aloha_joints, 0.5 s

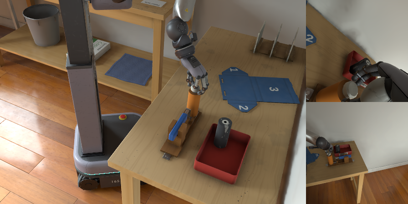R joints 122 -1 -57 132 -42 40 76, 301 -451 135, -2 0 -100, 55 -83 -1, 37, tips 12 15 104, 20 64 105, 5 64 105, -8 34 55. Torso joints 805. Base. Camera 37 -1233 773, 12 74 -66, 99 -13 3
[2.136, -0.020, -0.987, 2.312, -0.741, 0.698, 1.330, 0.45, 0.012, 0.015, 0.104, 0.020, 0.064, 0.105, 0.005, 0.064, 0.105, -0.008, 0.034, 0.055, 0.805, 0.000, 0.000, 0.000]

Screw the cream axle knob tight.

[2.023, 0.269, -1.168, 2.022, -1.318, 1.403, 0.653, 0.45, 0.012, 0.014, 0.105, 0.020, 0.064, 0.105, 0.005, 0.064, 0.105, -0.008, 0.034, 0.055, 0.805, 0.000, 0.000, 0.000]
